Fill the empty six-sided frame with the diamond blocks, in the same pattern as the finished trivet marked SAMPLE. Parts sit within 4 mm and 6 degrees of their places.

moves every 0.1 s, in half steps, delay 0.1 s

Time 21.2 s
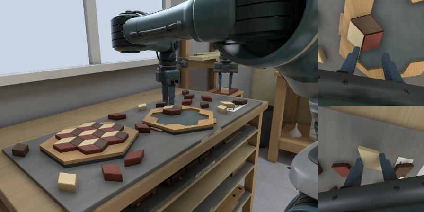C516 R577556529500600500595500468034e639482489 L506555464500600501543500410051e481491393

R438474433502530499500e474474502 L422480446500470500500
R433486429500530500500 L415488443499470498500
R430496428498532501500 L413496442499470498500
R430500428500532500500 L414502441500470500500e463496429
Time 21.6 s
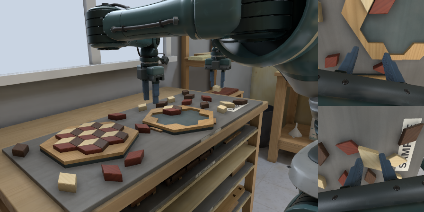C516 R562552514500600500585500447034e632479489 L488552452501600501563500422051e470489379

R432500427500532500500 L414502441500470500500e469492437
R432500427500532500500 L414500441498470501500
R432502427500532500500 L415500443498470501500
R432502427500532500500 L414500444500470500500
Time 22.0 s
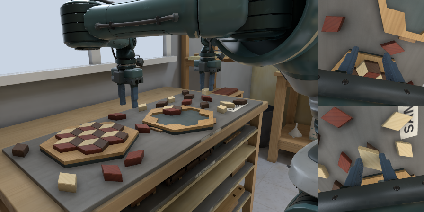C516 R547552497501600500569500428034e620478489 L469552439500600500579500439051e464488365

R432502427500532500500 L413500442500470500500
R434502431501532502500 L414500441500470500500
R436506434501532502500 L414500441500470500500e491496453
R444510441500530500500e440500480 L414500441500470500500e494492455
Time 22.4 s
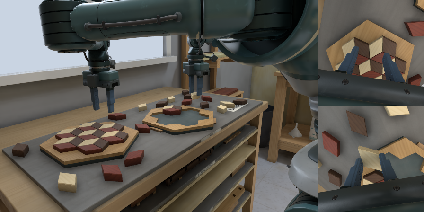C516 R533553482500600500550500413034e606478486 L450552427500600501591500459051e462488352

R453512450500528500500 L415500443498470501500e496494466
R466512466501522502500 L415500443498470501500
R481512481500516500500 L415500443500470500500
R491510491500510500500 L414500441500470500500
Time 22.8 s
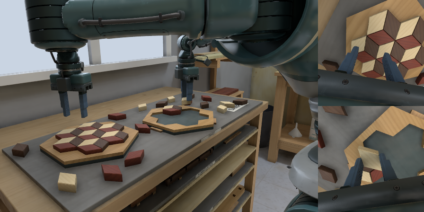C516 R526555474500600500536500407034e599478483 L434552415500600500597500478051e461488347

L413502442500470500500
L416504445500470500500
L422506446500470500500
L430510453498472501500e503500514
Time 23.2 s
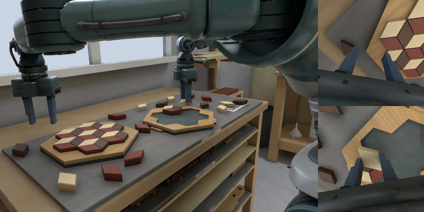C516 R525556473500600500533500405034e597479482 L415552403501600500600499501051e461489344

L444512462498474501500
L459512474501478502500
L475514484501484502500
L486510491
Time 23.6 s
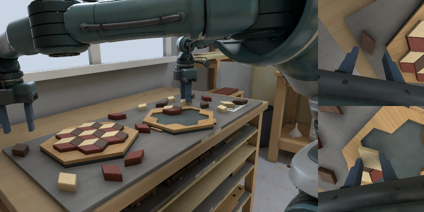C516 R525556473500600500533500406034e597479482 L404555395501600500598499519051e461490348

L496504497498498501500
hold
hold
hold
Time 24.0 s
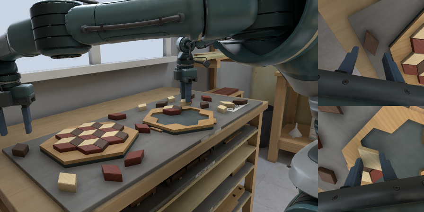C516 R525556473500600500533500406034e597479482 L403556395500600500598500521051e461490349

R504508498 L498510501
R506516499 L497522504
R505520502498500501500 L498532505
R501518502 L499536503
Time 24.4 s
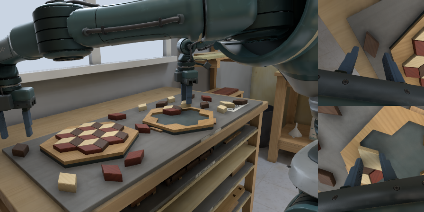C516 R526558473500600500533500406034e597480482 L403559395500600500598500521051e462492350

R500518500 L500536500
R499516498 L500530500
R498512501 L498520501
R498508501 L500512500
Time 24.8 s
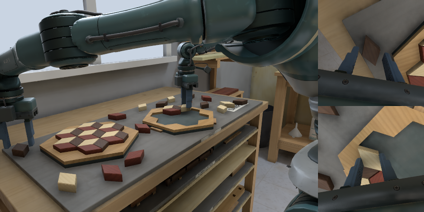C516 R526562473500600499533499406034e597482482 L402566395500600500598500521051e462495353

L500506500
R499502498
hold
R500500500
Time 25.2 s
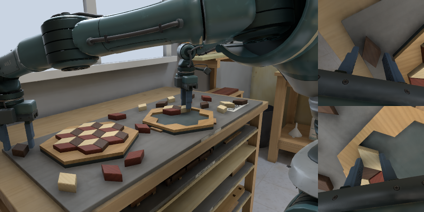C516 R525563473500600499533500406034e597483482 L402567395500600500598500521051e463496354

R500500500500500500510 L500500500500500500460
R500500500500500500506 L500500500500500500460
L500500500500500500460
L500500500500500500462
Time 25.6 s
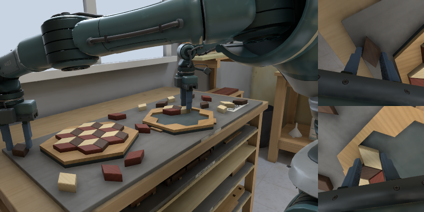C516 R525563473500600499533500406040e597483482 L402567395500600500598500521036e463496354

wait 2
R500498500 L500498500
R500490500 L500488500
R499478503501500502500 L503474501
R493468508498502505500 L510462506500502500500
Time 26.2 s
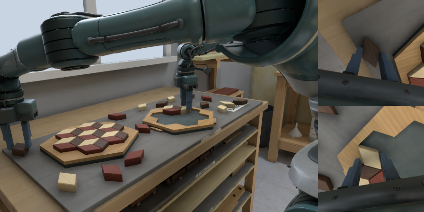C516 R525562473500600499533500406040e597482482 L402566395500600500598500521035e462496353

R485462519497504511510 L521454514502504499500
R472464537495506516500 L541452526502508499500e495470464
R458468554493506522500 L560456536500508500500
R446476569493508524500 L577470547500508500500
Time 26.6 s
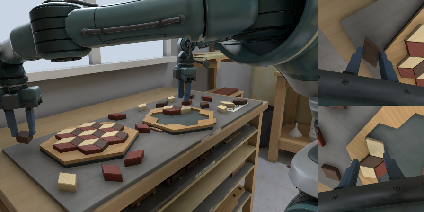C516 R522555477492600497530500405050e600480483 L407557399500600501598500518035e461491347

R439486577493510526500 L585480554500510500500
R437498578495508525500 L587490558499510498500
R442506574495508525500 L588496560499508498500e502496512
R451510562495508525500 L590502559499510498500e502494517
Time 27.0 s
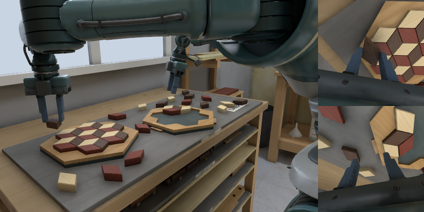C516 R509551494474596493524500403050e597485482 L425552410499600500599501511035e461488344

R462514547496508522500 L590502559502510499500e501496527
R474516532498506517500 L589500557502508499500
R484510517 L589498557500510500500
R495506507500502504500 L589500557499510498500
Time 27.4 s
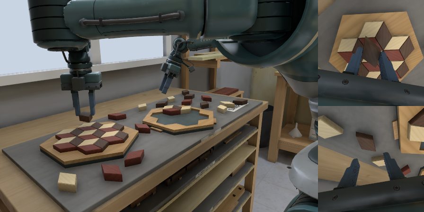C516 R501554505458590492519500402050e592493480 L447552424500600500600500503035e461488352

L589500557499508498500
L589500557500508500500e511498551
L589500557502510499500e514496556
L586500556502510499500
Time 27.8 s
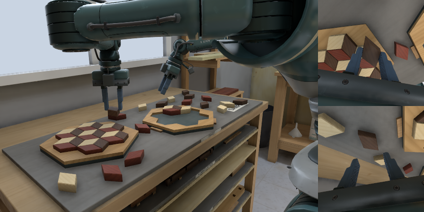C516 R500554505457590492518500402050e593493480 L465552435500600500600500497035e463488360

R500502500 L589500557500510500500
L589500557500510500500
L589502557500508500500
L585506554502508499500e535502565
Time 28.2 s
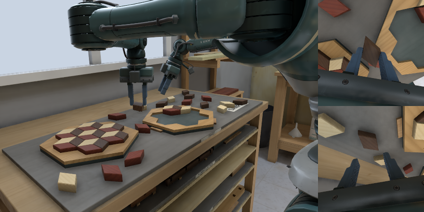C516 R500555505457590492518500402050e593493480 L484552448500600500599500489035e468489374

L580508553502510499500e538500564
L566508544500510500500
L551512532500508500500
L534512521
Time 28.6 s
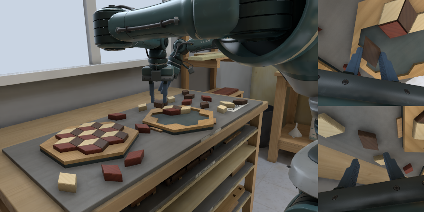C516 R500554505457590492518500402050e593493480 L501554459500600500598500483035e476490388

L517510511502502499500
L507508505500502500500
hold
L500500500
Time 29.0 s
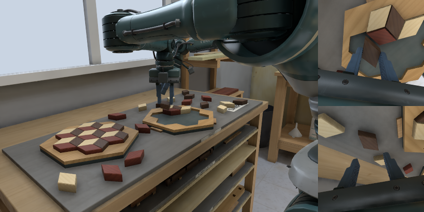C516 R500555505457590492518500402050e593493480 L506556462500600501598500480035e479491392

hold
hold
hold
R499510498 L500510500
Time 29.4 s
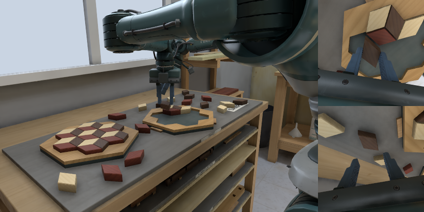C516 R500555505457590492518500402050e593493480 L506556462500600500598500480035e479491392

R496522497 L499520498
R495534496 L499522498
R496536497 L498518501
R500534500 L501518502
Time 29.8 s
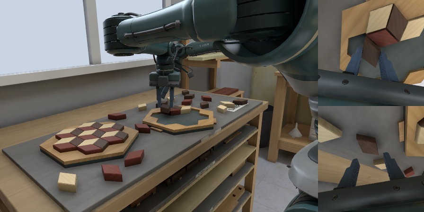C516 R500560504457590492518500402050e591495479 L506560461500600500598500480035e480493392

R500530500 L502516504
R500522500 L501512502
R498512501 L500510500
R500506500
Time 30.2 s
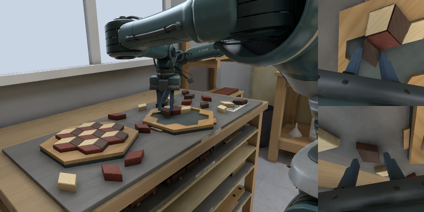C516 R500566505457590492518500402050e590499477 L506563462500600500598500480035e480495392

hold
hold
hold
R500500500500500500460 L500500500500502500510
R500500500500500500460 L500500500500502500506
